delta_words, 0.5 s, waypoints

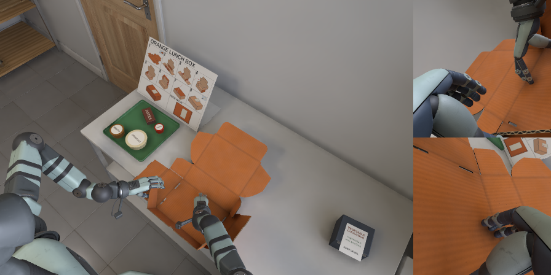R -32 1154 445, -1 100 4, -3 -4 100, 81, tips 12 -13 102, 18 88 105, 4 93 104, -11 90 103. L -201 1067 490, 49 85 19, -79 53 -31, 62, tips 11 -1 104, 17 -76 105, 3 -76 105, -10 -76 102. Base. Camera 1166, 0 82 57, 100 0 0

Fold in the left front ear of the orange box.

R down 10 near 2 tipaway 0 close 5t503513504i500501500m500495502r500500500 L left 8 up 2 away 4 tipnear 4 tipleft 2 close 4t503496501i500500500m500500500r500500500 B500499500
